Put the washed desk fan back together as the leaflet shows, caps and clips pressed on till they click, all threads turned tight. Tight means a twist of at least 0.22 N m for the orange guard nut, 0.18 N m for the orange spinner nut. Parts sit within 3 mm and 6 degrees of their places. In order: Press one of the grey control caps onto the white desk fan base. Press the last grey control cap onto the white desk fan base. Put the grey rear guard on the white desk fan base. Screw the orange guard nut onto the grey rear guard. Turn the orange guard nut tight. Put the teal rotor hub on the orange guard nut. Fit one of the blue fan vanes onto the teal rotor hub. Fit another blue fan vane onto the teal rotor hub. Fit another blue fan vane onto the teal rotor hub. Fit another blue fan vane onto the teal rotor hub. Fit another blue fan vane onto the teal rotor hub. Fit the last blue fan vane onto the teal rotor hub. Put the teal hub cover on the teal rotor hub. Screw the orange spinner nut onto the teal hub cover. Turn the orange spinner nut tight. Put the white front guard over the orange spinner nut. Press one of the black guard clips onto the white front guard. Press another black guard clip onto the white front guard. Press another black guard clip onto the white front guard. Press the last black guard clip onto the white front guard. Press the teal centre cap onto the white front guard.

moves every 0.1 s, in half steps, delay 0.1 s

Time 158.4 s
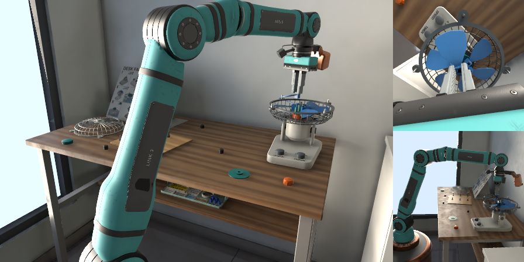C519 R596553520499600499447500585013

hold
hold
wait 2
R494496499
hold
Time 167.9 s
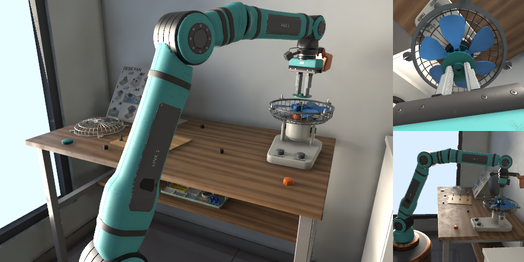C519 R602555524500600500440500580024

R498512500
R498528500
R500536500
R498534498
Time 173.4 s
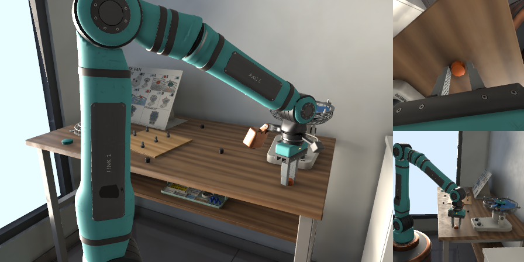C519 R574608454500600500429499430028

hold
R498494500
R498476500500498498500
R498450500500494498500
R498410498500488500500
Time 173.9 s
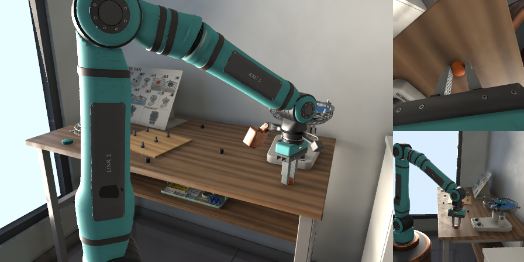C519 R574604454500600500430500429028

R498376498500484500500
R498350498500480500500
R500338500500478500500
R503334508500476500500
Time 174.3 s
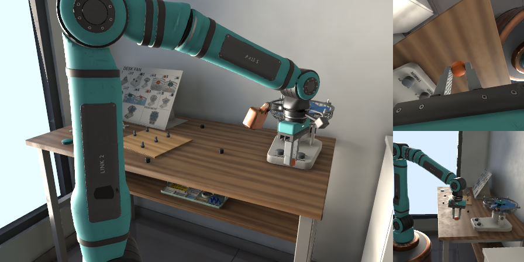C519 R574585454500600500437500423028

R507336521500474500500
R516344544500472500500
R525358570500470500500
R537384600500470500500
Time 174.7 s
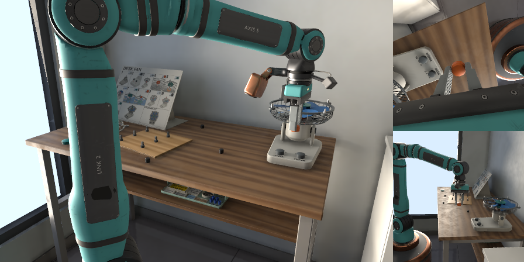C519 R576560460500600500449500414028

R547412621500470500500
R554442640500472500500
R557464649500472500500
R560478655500474500500
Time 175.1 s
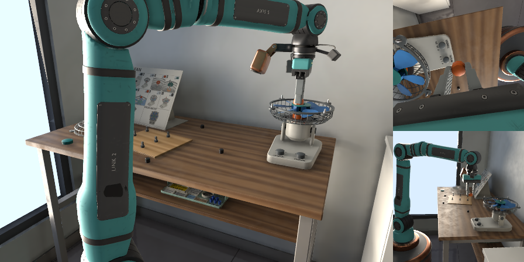C519 R584549480500600499463499407028

R560484655500476500500
R560486657500476500500
R558488655502476500500
R559494653502474498500
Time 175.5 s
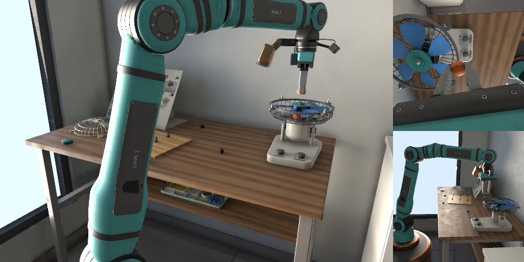C519 R594546504500600499475499403028

R554504642502476498500
R541524606500480498500
R524538566500484500500
R509534527
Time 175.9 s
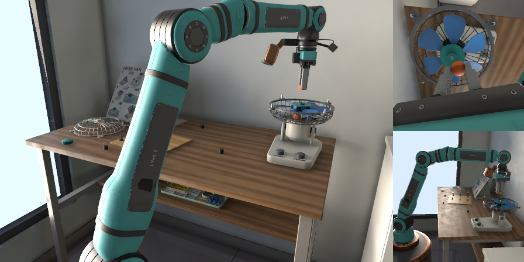C519 R602549523500600499487499401028

hold
hold
hold
hold
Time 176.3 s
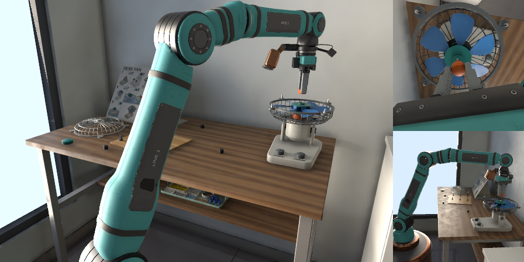C519 R602552525500600499489499401028

hold
R498518500
R500536500502500500500
R500548500
R500542500502506500500
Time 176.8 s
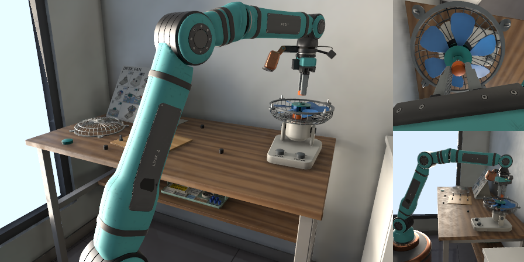C519 R602556525500600499489499401028

R498528498500544498500
R498512498500588498500
R498502500500622498500
R498502500500638500500
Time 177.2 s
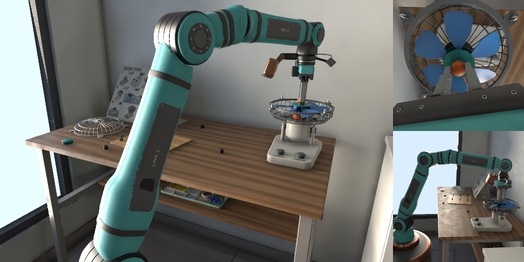C519 R603560525500600500463500407028

R498502500500644500500
R498502500500648500500
R498500500500648500500
R498500500500648498500
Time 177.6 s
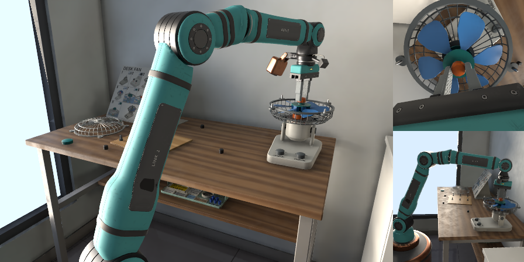C519 R603560525500600499409499460028

R498500500500648498500
R500500500500648498500
R500500500500648498500
R500500500500648498500
